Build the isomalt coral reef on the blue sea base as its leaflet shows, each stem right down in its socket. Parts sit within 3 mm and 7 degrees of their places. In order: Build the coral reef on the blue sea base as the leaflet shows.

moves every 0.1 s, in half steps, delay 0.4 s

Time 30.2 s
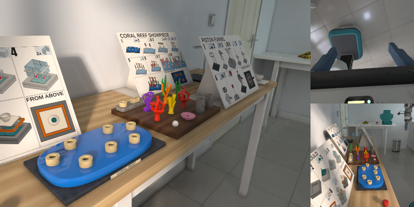C520 R637522403500600499585500553110e627439315

hold
B503500503
B511500512
B522501526
R495502504 B532501542
B541501554
B547502565
R497500501 B550503572
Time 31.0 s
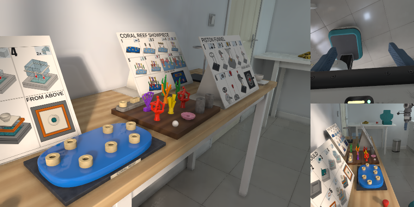C520 R634522405500600499584500554110e626439317

R497500501 B549504575
B546505572
R498500499 B540506564
B530506552
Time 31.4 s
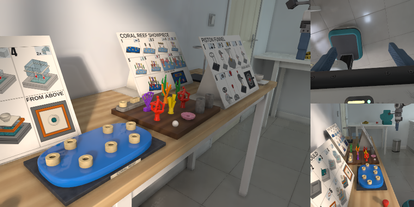C520 R611522419500600499578500562110e614439328

B519508531
R504498498
R507498500
hold
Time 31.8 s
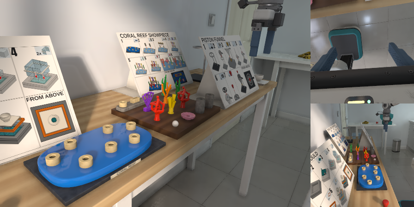C520 R580522430500600499567501574110e598439341

hold
R497502501
hold
hold
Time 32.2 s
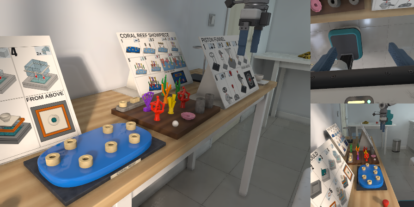C520 R575522431500600499564500577110e593439344

hold
R489504507500500500460 B500500500
R476506513500502500460
R449496527500512500460
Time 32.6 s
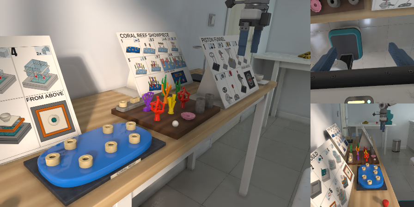C520 R575522431500600499564500577110e593439344

R431482538500524500460
R424474541502536501460
R430478539502542501464
R441496532502534501500
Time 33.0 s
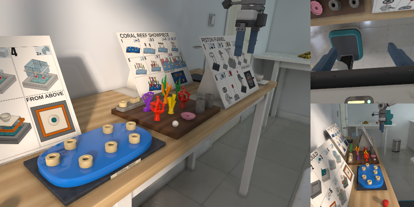C520 R571523433500600499565500576102e592439346

R451518527502520501500
R468532518501508503500
R485530510
R496520502
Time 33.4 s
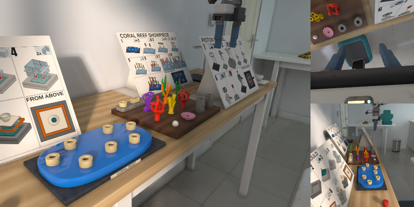C520 R557518441501600500582500557066e587441354

R498508499500500500500
hold
hold
hold
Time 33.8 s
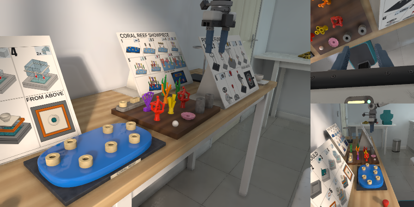C520 R551524444500600500585500552053e584444360

R500502500
R500512500e500514500
R500528500e501530498
R500544500e500544500
R500552500e500546500
R501556498e499546502
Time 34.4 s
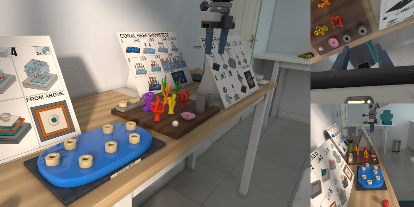C520 R551525444500600500585500552053e584444360

R500550500e500544500
R500544500e500544500
R502540501e500544500
R500544500e500544500
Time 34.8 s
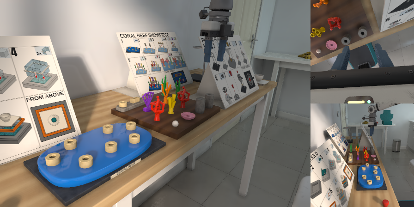C520 R551533444500600500585500552053e583451360

R500544500e500544500
R500544500e500544500
R500542500e501544498
R500536500e501544498
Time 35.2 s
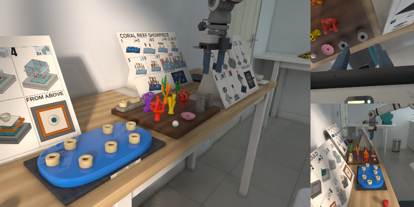C520 R551542444500600500585500552053e583460360

R500524500e502536497
hold
hold
hold
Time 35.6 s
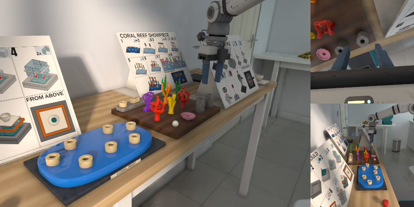C520 R551551444500600500585500552053e583469360

hold
hold
R501516498
R501532498
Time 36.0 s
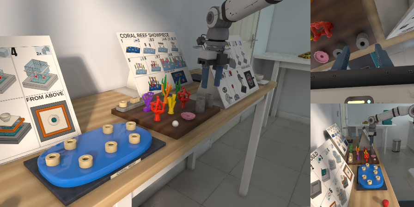C520 R551554444500600500585500552053e584474360

R501550498
R503558499
R502552501
R500536500
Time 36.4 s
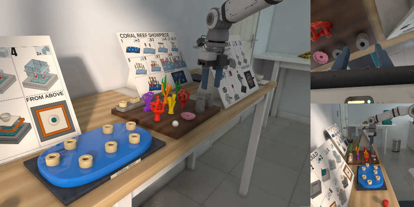C520 R551556444500600500585500552053e584474360

R498518499
hold
hold
R502500501500500500460
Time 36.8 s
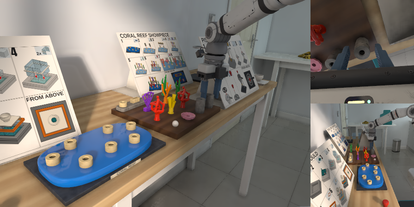C520 R552567444500600500585500552053e583475363

R502500501500500500460
R500500500500500500460
R500498500500500500460
R500498500500500500460
hold
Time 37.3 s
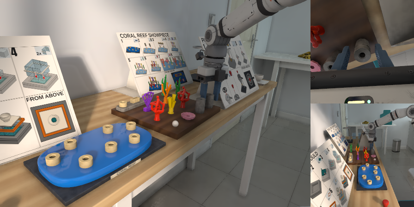C520 R552568444500600500585500552053e582475363

hold
hold
R500486500
R500472500
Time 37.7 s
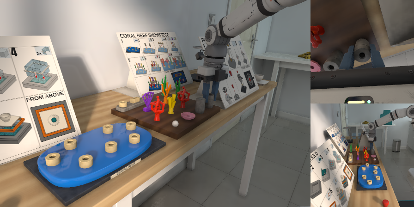C520 R552568444500600500585500552030e582475363

R499454497
R494442494
R479424485
R460414469
R437416453
R418424439
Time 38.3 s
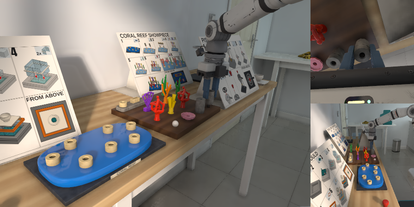C520 R551563444500600500585500552030e583475362

R406438432
R400448426
R399456423499502502500
R397462422
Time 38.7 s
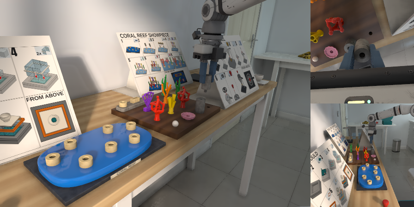C520 R544547438500600500585500552030e583472355

R395468423
R393476422
R391488421497502501500
R392498419
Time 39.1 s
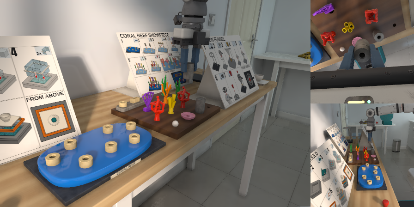C520 R525536424501600500586499552030e579471349

R391512421
R394522420
R398538425499502502500
R405552429
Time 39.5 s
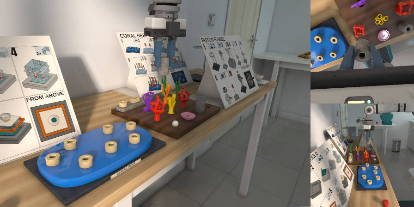C520 R504531408500600500586499551030e573472346

R419570440
R439580454
R466570475
R486552492
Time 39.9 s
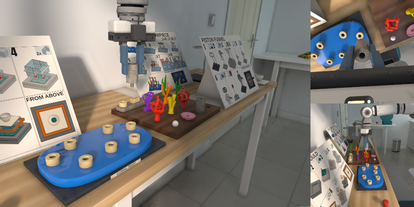C520 R482535392501600500586499550030e562475345

R498526499
hold
hold
hold
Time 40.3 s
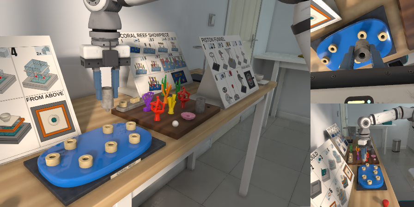C520 R470549382501600500587500550030e553479344

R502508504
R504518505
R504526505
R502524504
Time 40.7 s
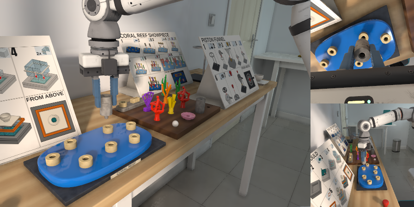C520 R469552382500600500587500550030e553479345

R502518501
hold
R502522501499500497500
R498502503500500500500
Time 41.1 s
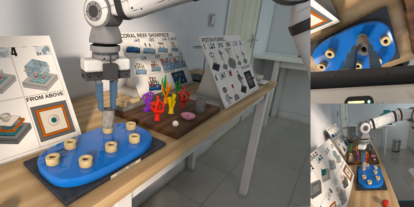C520 R470555383500600500587500550016e553479345

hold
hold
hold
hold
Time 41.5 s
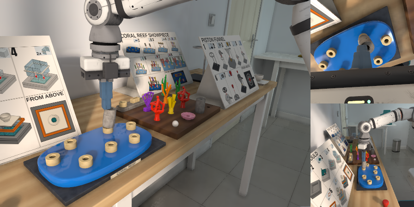C520 R469554383499600500587501550000e553479345

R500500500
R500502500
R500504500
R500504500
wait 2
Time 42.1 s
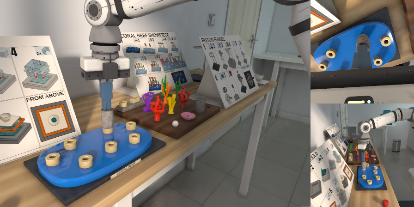C520 R469555383499600500587501550000e553479345

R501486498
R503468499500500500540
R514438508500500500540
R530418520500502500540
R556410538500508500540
